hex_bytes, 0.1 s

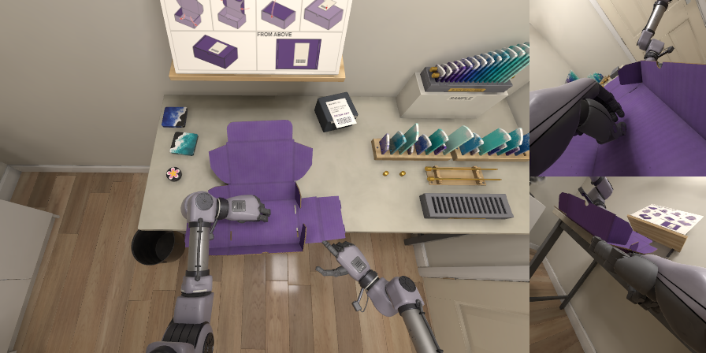R 223 879 67, -38 80 47, -50 -60 62, 6, tips 96 71 64, 31 145 95, 5 38 66, -11 38 59, -27 36 55. L -15 791 158, 42 91 1, -90 42 -6, 9, tips 16 -37 123, 22 -61 125, 5 -61 125, -11 -40 66, -27 -38 60. Base. Head 0 69. Camera 1661, 0 93 36, 100 0 0

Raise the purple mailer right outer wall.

80184A77C8AF81E7C8ECD8008008007FC8137E9800800800800800800800800800800800800800800800858800800800800800800800800800800800800800800800800800800800800
